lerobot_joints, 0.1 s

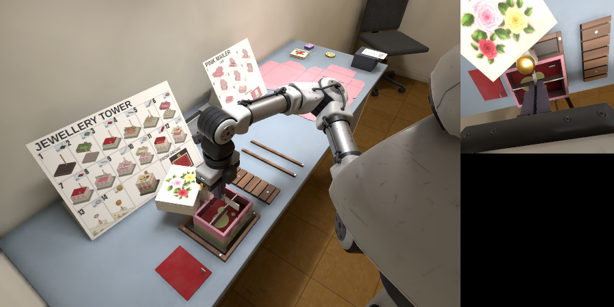R joints 33 101 -70 129 112 -98 79, 526 190 933, 0 0 -100, 35 -94 0, 2. Torso joints 532. Base. Camera 112 413 1525, 62 -38 -69, -51 -86 1
{"j1.pos": 33.3, "j2.pos": 101.1, "j3.pos": -70.0, "j4.pos": 129.2, "j5.pos": 111.6, "j6.pos": -98.1, "j7.pos": 78.7, "grip.pos": 2, "t1.pos": 532.4, "forward.pos": 0.0, "left.pos": 0.0, "turn_left.pos": 0.0}

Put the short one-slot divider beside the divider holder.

{"j1.pos": 41.8, "j2.pos": 102.2, "j3.pos": -69.0, "j4.pos": 131.5, "j5.pos": 113.5, "j6.pos": -97.1, "j7.pos": 91.7, "grip.pos": 0, "t1.pos": 531.8, "forward.pos": -0.2, "left.pos": -0.2, "turn_left.pos": 0.0}
